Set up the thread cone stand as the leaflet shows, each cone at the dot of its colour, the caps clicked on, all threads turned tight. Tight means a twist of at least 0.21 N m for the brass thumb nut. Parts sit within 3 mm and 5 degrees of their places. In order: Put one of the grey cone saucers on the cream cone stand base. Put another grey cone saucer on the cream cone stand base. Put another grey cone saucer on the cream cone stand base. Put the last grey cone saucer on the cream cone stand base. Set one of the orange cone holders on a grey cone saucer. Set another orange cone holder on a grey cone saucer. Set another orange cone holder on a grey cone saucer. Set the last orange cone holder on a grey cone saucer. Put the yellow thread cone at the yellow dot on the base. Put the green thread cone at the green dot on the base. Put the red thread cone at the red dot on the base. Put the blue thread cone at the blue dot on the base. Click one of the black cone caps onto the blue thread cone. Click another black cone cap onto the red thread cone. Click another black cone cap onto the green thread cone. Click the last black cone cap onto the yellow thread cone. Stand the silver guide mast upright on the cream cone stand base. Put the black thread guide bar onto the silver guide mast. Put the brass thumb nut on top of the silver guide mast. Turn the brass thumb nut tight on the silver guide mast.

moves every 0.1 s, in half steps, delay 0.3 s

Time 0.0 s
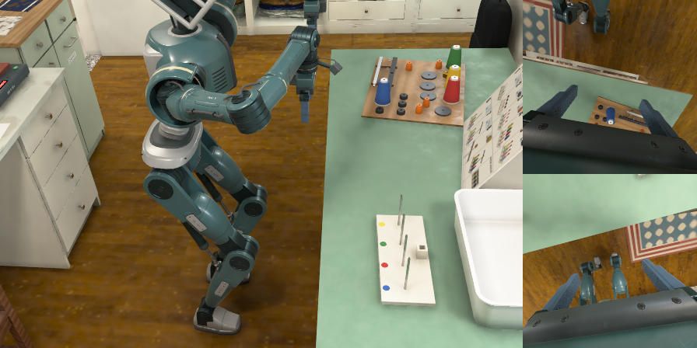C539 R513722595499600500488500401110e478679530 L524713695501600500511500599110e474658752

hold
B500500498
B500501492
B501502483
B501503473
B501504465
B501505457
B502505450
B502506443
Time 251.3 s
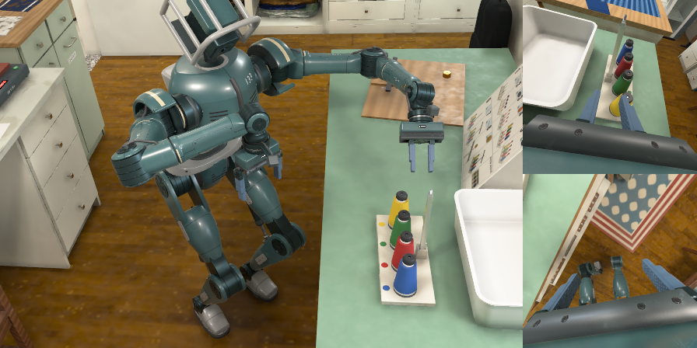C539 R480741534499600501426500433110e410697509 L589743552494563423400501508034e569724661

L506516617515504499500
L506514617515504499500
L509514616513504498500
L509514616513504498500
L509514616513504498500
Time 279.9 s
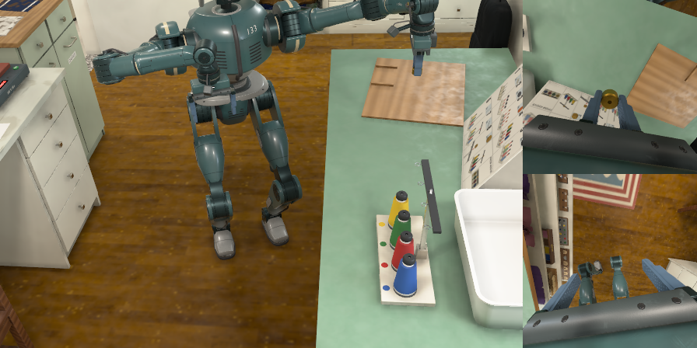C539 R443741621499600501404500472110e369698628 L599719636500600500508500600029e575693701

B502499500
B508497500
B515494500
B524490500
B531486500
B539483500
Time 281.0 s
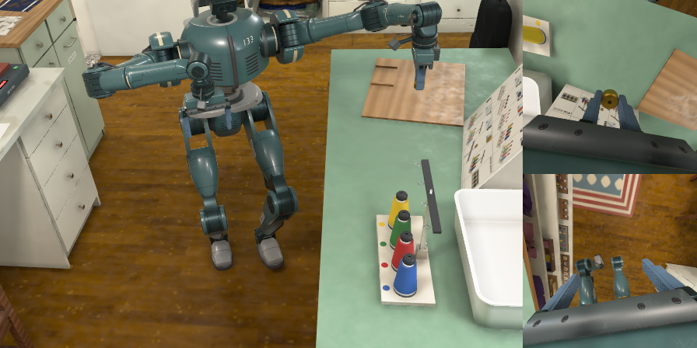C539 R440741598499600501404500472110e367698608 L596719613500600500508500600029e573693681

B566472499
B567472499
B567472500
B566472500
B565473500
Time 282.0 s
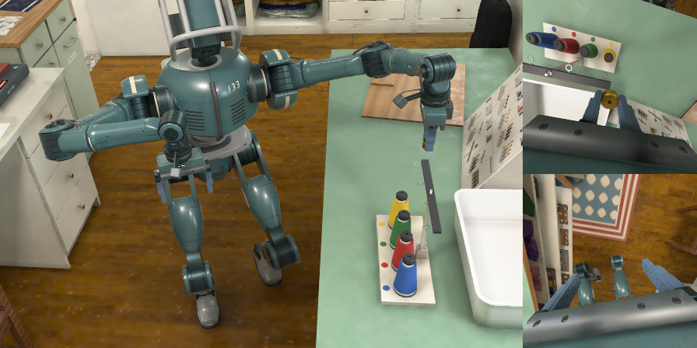C539 R432741526499600501404500472110e359698537 L588719541500600500508500600029e564693609

B534485499
B526488500
B518492500
B510496500
hold
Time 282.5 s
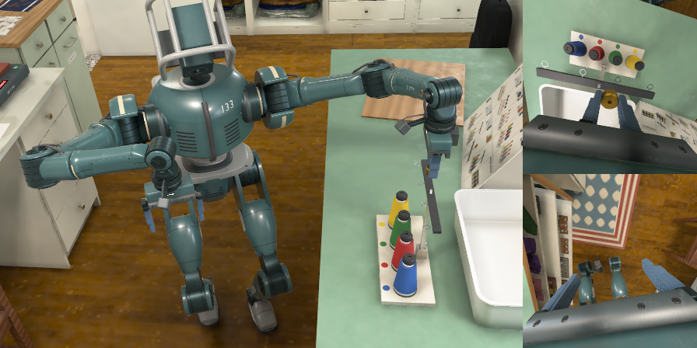C539 R429741502500600501404500472110e356698511 L585719517500600500508500600029e561693583

hold
hold
hold
hold
L501510498
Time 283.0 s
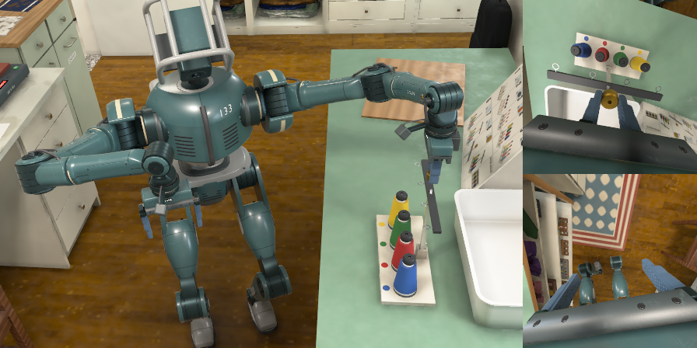C539 R428741499500600501404500472110e355698506 L584719513500600500508500600029e561693578

L499522496
L499528496
L501524498
hold
L500504500
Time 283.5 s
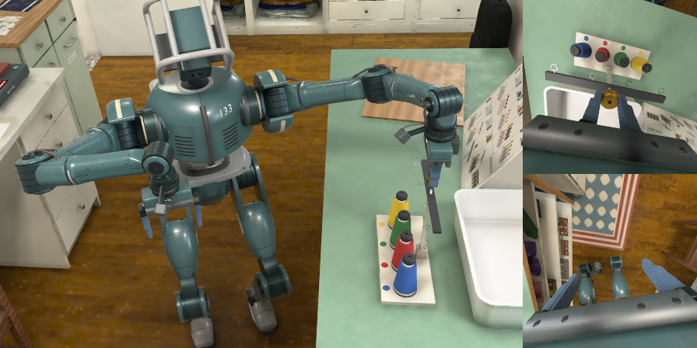C539 R428741499500600501404500472110e355698506 L584722512500600500508500600029e561694578

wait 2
L500500500
L500504500
L501508498
L501510498
L500510500
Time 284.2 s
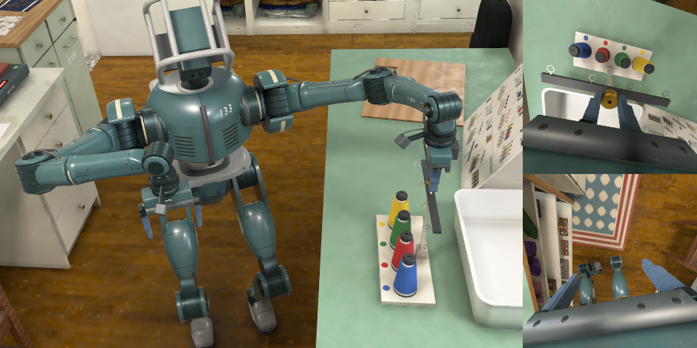C539 R428741499500600501404500472110e355698506 L584725512500600500508500600029e562696579

L500512500
L500512500
L500512500
L500512500
L500500500
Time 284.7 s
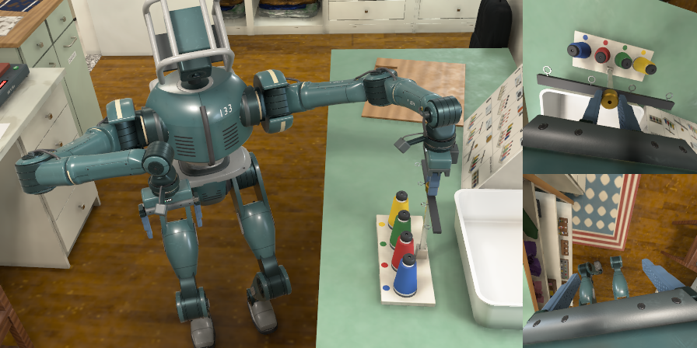C539 R428741499500600501404500472110e355698506 L584728512500600500508500600029e563697579

hold
hold
hold
hold
hold
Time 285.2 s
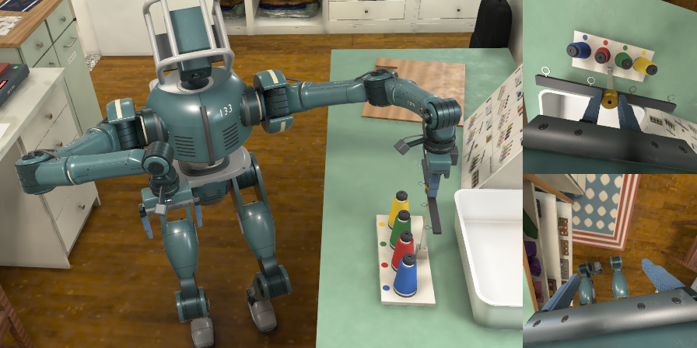C539 R428741499500600501404500472110e355698506 L584729512500600500508500600029e563697579

L501500503500538500500
L501500503500576500500
L500500500500592500500
L500500500502592501500
L501500498502592501500
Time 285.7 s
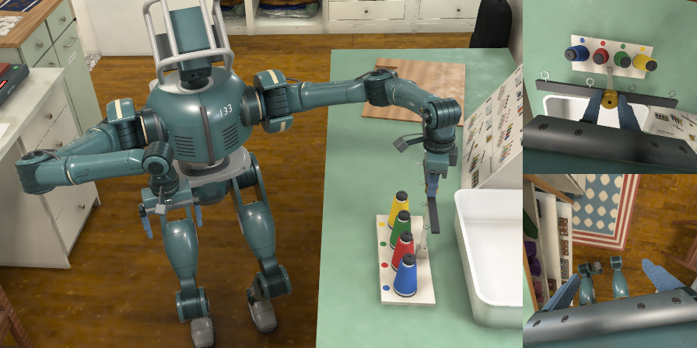C539 R428741499500600501404500472110e355698506 L584729512500600500526500597029e563697580

L500500500502588501500
L500500500502556501500
hold
hold
hold
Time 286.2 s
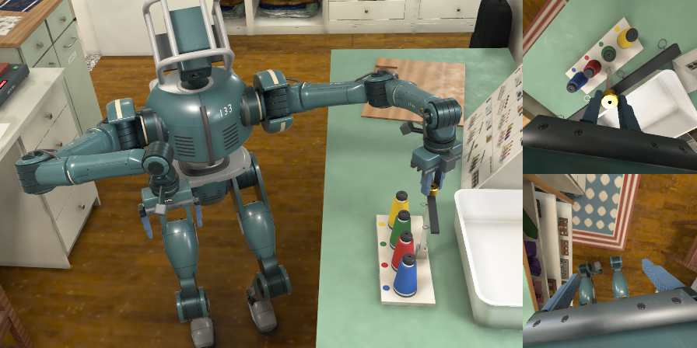C539 R428741499500600501404500472110e355698506 L584729512500600500587500549029e563698579

hold
L500500500500500500515
hold
hold
hold
L500500500500498500500
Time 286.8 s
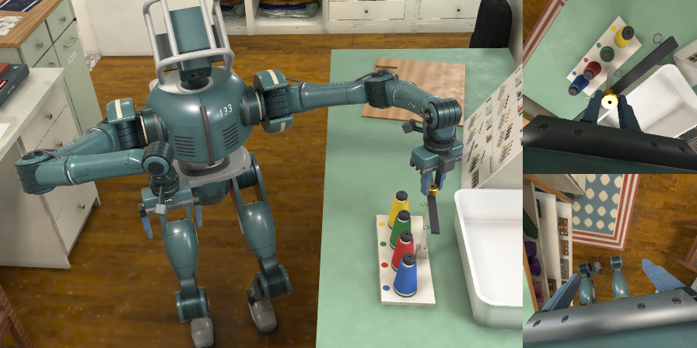C539 R428741499500600501404500472110e355698506 L584729512500600500589500546032e563698579

L500500500500464500500
L500500500501420498500
L500500500501392498500e497492501
L500500500498386499500
L500498500498386499500
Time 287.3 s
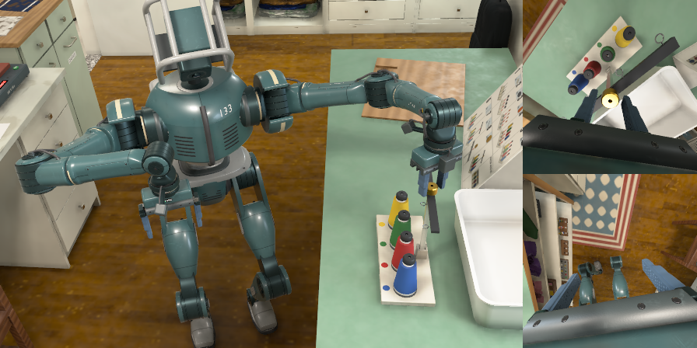C539 R428741499500600501404500472110e355698506 L584729512500600500584500554044e563699579

L499500502498384499500
L500500500500386500500
L500500500500386500500
L500500500500386500500
L500500500499386497500e499490502
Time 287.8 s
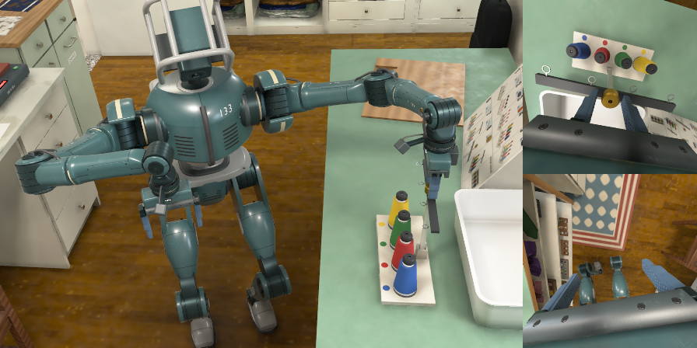C539 R428741499500600501404500472110e355698506 L584728512500600500500500600044e563698580

L500500500499386497500
L498500499498386499500
L500500500500386500500
L502500501500386500500
L500500500501386498500
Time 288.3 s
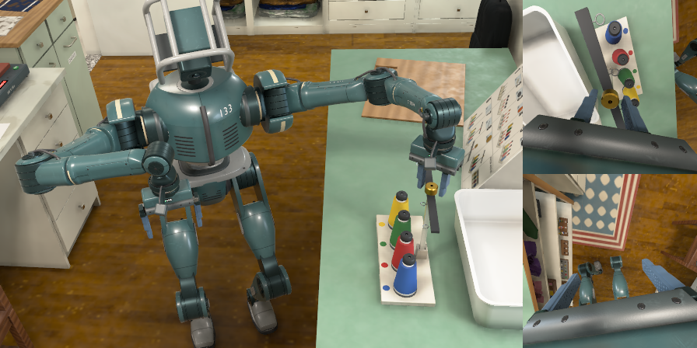C539 R428741499500600501404500472110e355698506 L584728512500600500414500551044e563697580

L500500500499384497500
L500500500498384499500
L500500500498386499500e499492502
L500500500500386500500
L500500500500386500500
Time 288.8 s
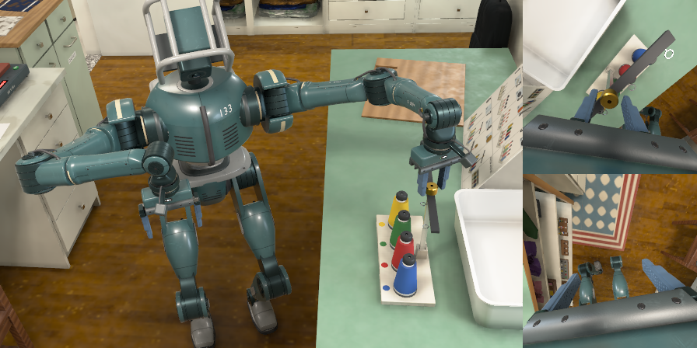C539 R428741499500600501404500472110e355698506 L584729512500600500412500452044e563697580

L500500500500386500500
L500500500501386498500
L500500500501386498500
L500500500499386497500
L500500500498386499500
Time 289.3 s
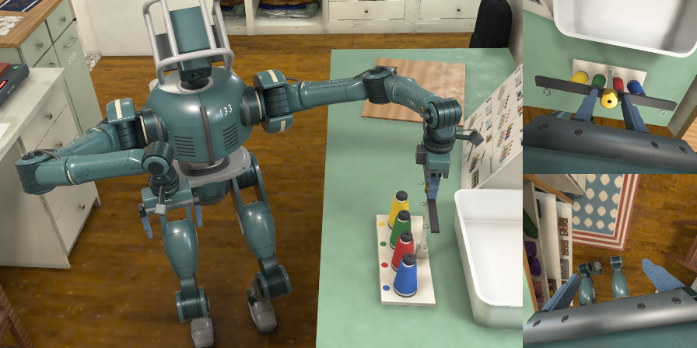C539 R428741499500600501404500472110e355698506 L584729512499600500497500400044e563696580

L499500502498386499500e501494504
L500500500500384500500
L500500500500388500500
L500502500500424500500
L500500500500468500500
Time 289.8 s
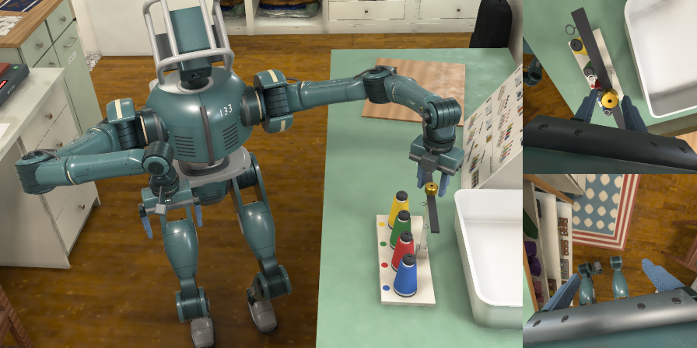C539 R428741499500600501404500472110e355698506 L584729512500600500584500446044e563695580

hold
hold
L500500500500500500460
L500500500500500500460
L500500500500500500460
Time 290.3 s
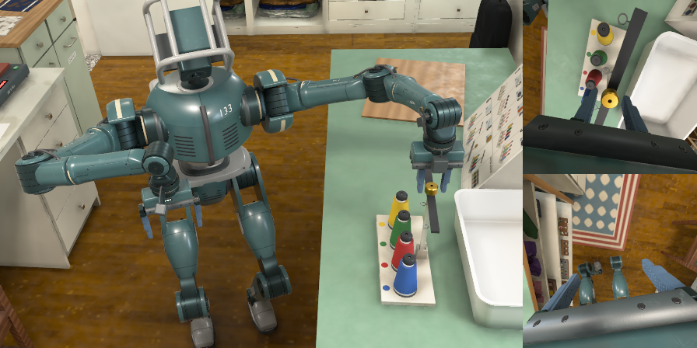C539 R428741499500600501404500472110e355698506 L584728512500600500600500498044e562695580

L500500500500500500466
hold
hold
L500500500500504500500
L500500500500538500500
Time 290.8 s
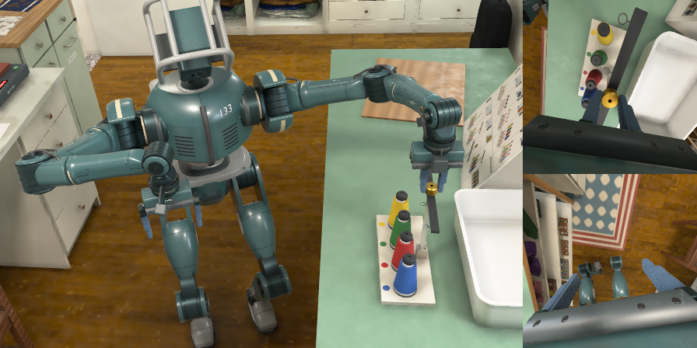C539 R428741499500600501404500472110e355698506 L584728512500600500600500499029e562695580

L500500500500580500500
L500500500500606500500e499498502
L500500500502614501500
L500500500502614501500
L500500500502614501500
L499500502502614501500
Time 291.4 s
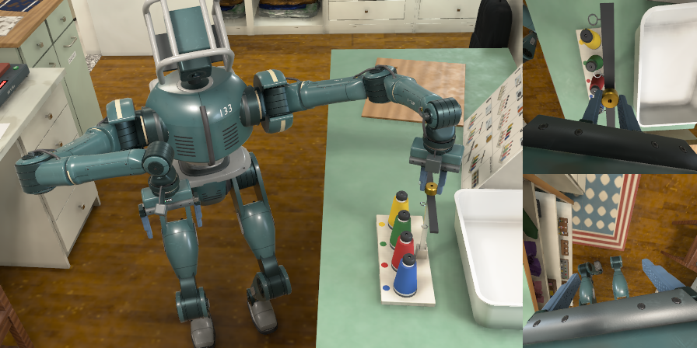C539 R428741499500600501404500472110e355698506 L584728512500600500588500453029e562695580

L499500502502614501500
L501500503502614501500
L500500500502614501500
L500500500502616501500e499496497
L500500500502614501500
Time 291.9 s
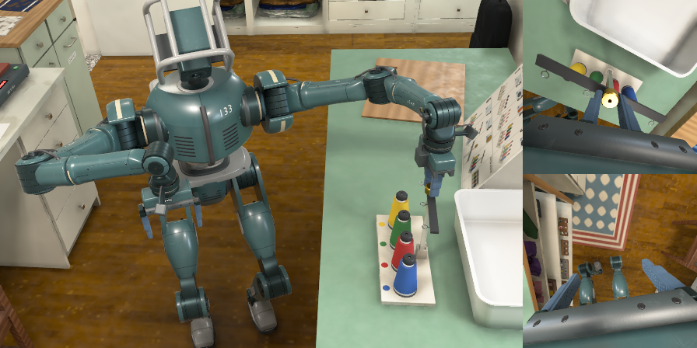C539 R428741499500600501404500472110e355698506 L584729512500600499504499400029e563696580

L499500502502614501500
L499500502502614501500
L500500500502614501500
L500500500502616501500
L500500500503616499500
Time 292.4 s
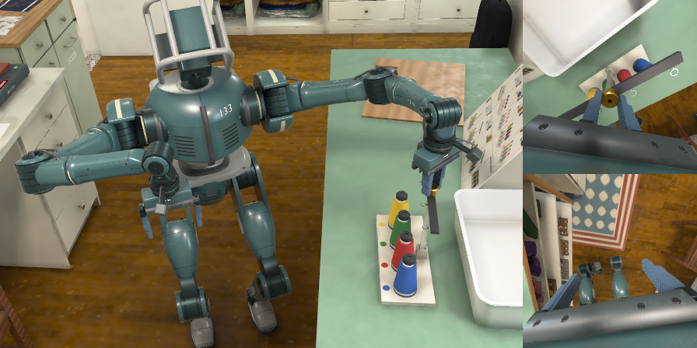C539 R428741499500600501404500472110e355698506 L584729512500600499416499445029e563696580

L499500502500614500500
L502500501500614500500e499496502
L500500500502614501500
L500500500502614501500
L500500500500614500500
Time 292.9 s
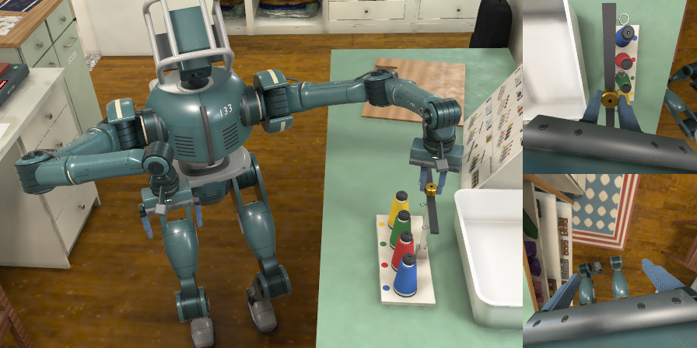C539 R428741499500600501404500472110e355698506 L584729512500600500410500544029e563698580

L500500500500614500500
L500500500502614501500
L500500500502614501500
L500500500500616500500
L500500500500616500500e499496502
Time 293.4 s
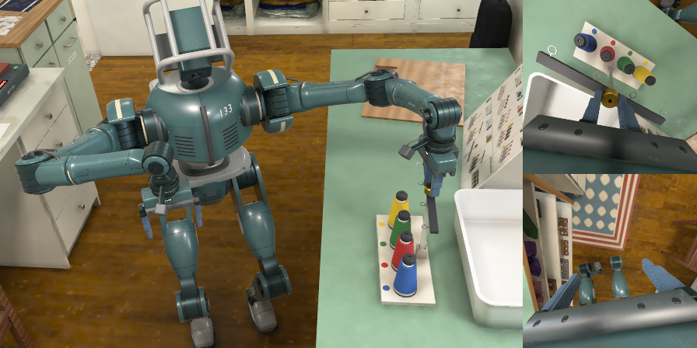C539 R428741499500600501404500472110e355698506 L584729512500600500492500600029e563698580

L500500500502610501500
L500498500502578501500
L500498500500534500500
hold
hold
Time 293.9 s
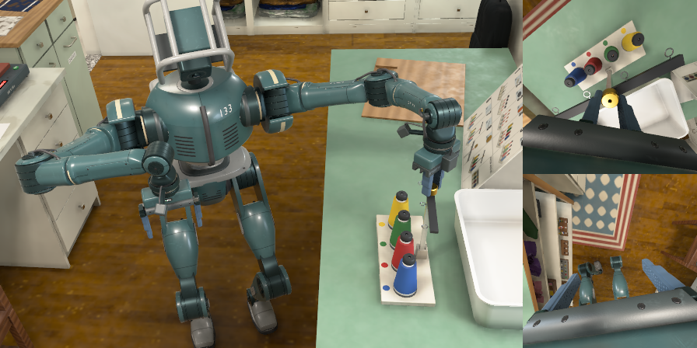C539 R428741499500600501404500472110e355698506 L584729512500600500581500559029e563698579

hold
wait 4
L500496500500500500515
hold
hold
hold
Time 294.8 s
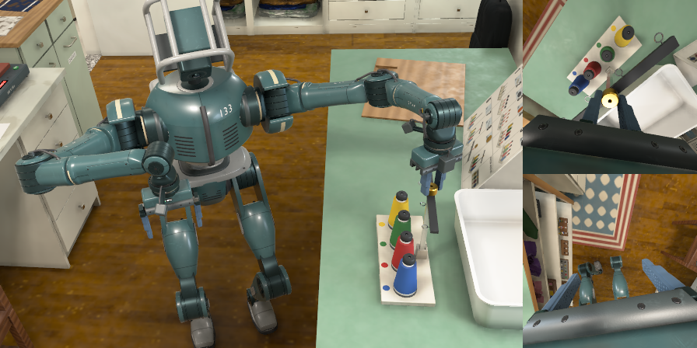C539 R428741499499600501404500472110e355698506 L584729512500600500589501546029e563698579

L500502500501482498500
L500502500501440498500
L500500500500404500500
L500500500500388500500
L500500500500386500500
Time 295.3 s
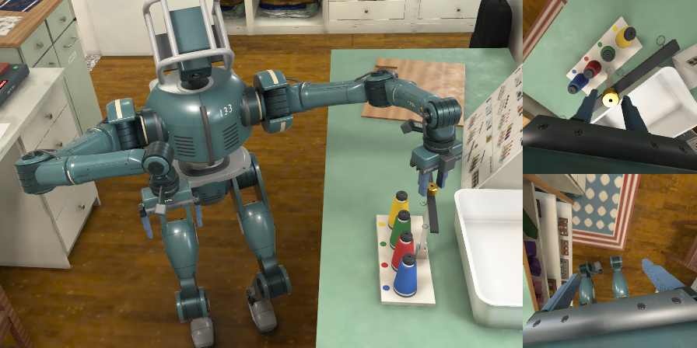C539 R428741499500600501404500472110e355698506 L584728512500600500584500554044e563698579

L500500500498386499500
L499500502498386499500e501492503
L499500502501386498500
L500500500501386498500
L500502500498386499500
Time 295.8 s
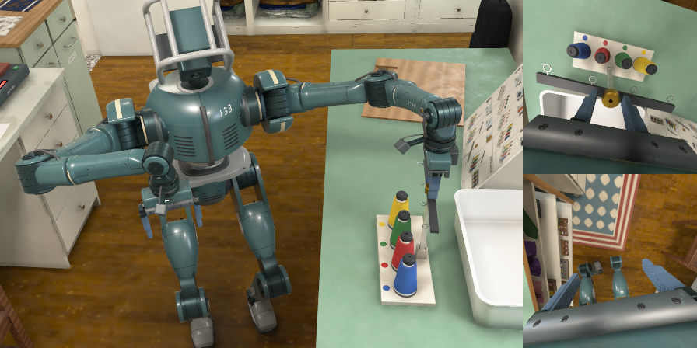C539 R428741499500600501404500472110e355698506 L584728512500600500499500600044e563698579

L500500500498386499500
L500500500498386499500
L500500500500386500500
L500500500500384500500e497490501
L500500500501386498500
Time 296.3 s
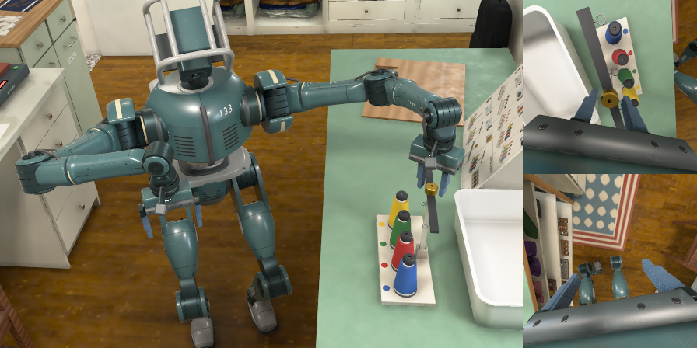C539 R428741499500600501404500472110e355698506 L584728512500600500414500551044e563697580

L500498500499386497500
L500500500498386499500
L500500500498384499500
L500500500500386500500
L500500500500388500500
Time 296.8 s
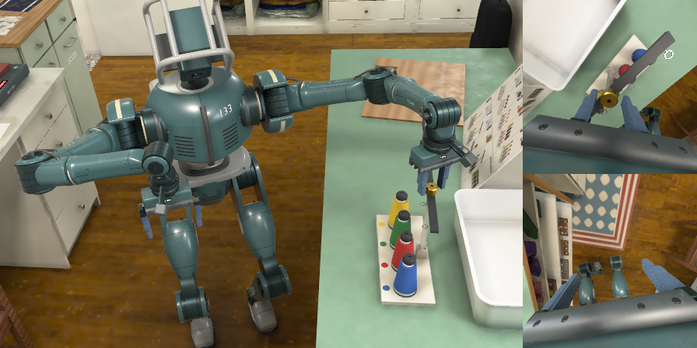C539 R428741499500600501404500472110e355698506 L584728512500600500413500451044e563696580

L500502500500386500500
L500502500501386498500
L500500500501386498500e497492501
L500500500501384498500
L500498500498384499500
